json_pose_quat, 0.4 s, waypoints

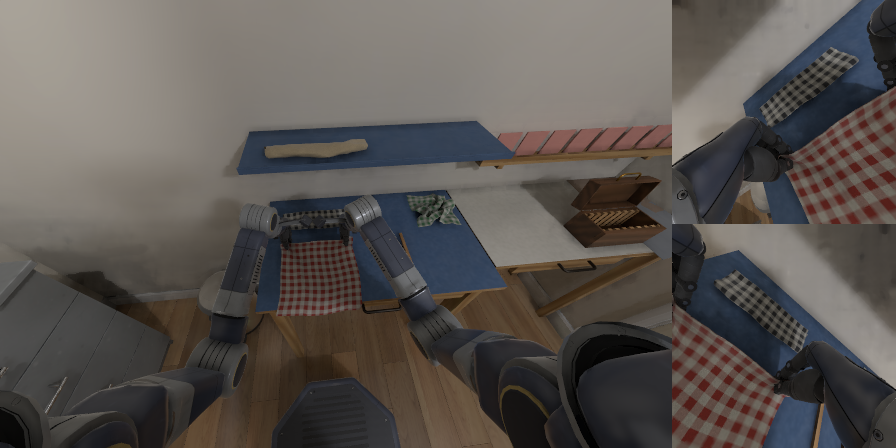R 552 -85 848, -13 0 -99, 99 4 -13, 0, tips 16 42 126, 25 50 126, 9 52 127, -10 43 56, -22 42 51. L 554 109 849, -13 -2 -99, -99 3 13, 0, tips 15 -43 124, 24 -53 126, 4 -49 126, -10 -43 56, -22 -42 51. Base. Head -6 49. Camera 112 -8 1443, 65 -7 -75, -10 -100 0
{"right": {"position": [0.552, -0.085, 0.848], "rotation": [0.048, -0.691, -0.720, 0.044], "gripper": 0.000, "thumb": [0.016, 0.042, 0.126], "index": [0.025, 0.050, 0.126], "middle": [0.009, 0.052, 0.127], "ring": [-0.010, 0.043, 0.056], "little": [-0.022, 0.042, 0.051]}, "left": {"position": [0.554, 0.109, 0.849], "rotation": [0.053, 0.695, -0.716, -0.040], "gripper": 0.000, "thumb": [0.015, -0.043, 0.124], "index": [0.024, -0.053, 0.126], "middle": [0.004, -0.049, 0.126], "ring": [-0.010, -0.043, 0.056], "little": [-0.022, -0.042, 0.051]}, "base": [0.000, 0.000, 0.000], "head": [-0.099, 0.850]}

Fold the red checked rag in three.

{"right": {"position": [0.579, -0.085, 0.845], "rotation": [0.076, -0.688, -0.718, 0.072], "thumb": [0.017, 0.064, 0.118], "index": [0.021, 0.040, 0.122], "middle": [0.005, 0.039, 0.120], "ring": [-0.010, 0.042, 0.056], "little": [-0.021, 0.042, 0.051]}, "left": {"position": [0.580, 0.109, 0.844], "rotation": [0.083, 0.693, -0.713, -0.068], "thumb": [0.017, -0.061, 0.117], "index": [0.022, -0.042, 0.122], "middle": [0.005, -0.041, 0.121]}, "head": [-0.101, 0.850]}
